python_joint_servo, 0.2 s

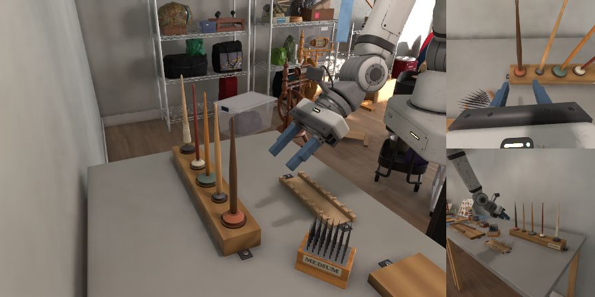R joints -40 33 119 28 -23 -20, 565 365 965, 69 33 -64, 47 -88 5, 50. Torso joints 529. Camera 651 905 1258, 6 -89 -45, -100 -5 -3
arm.servo_j([-0.693, 0.568, 2.079, 0.489, -0.405, -0.357])
arm.gripper.move(0.050)
torso.move(0.529)

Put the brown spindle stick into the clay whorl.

finish()
